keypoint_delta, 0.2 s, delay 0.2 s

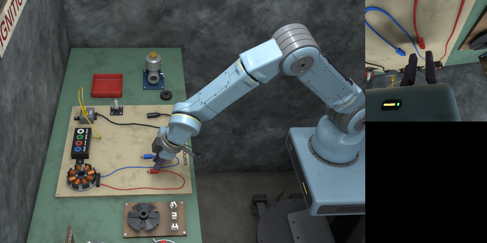R -35 932 796, -40 92 -5, 10 -1 -100, 19. Camera 977, 3 69 73, 100 -4 0

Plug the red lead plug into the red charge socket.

R494525499501499501500499501
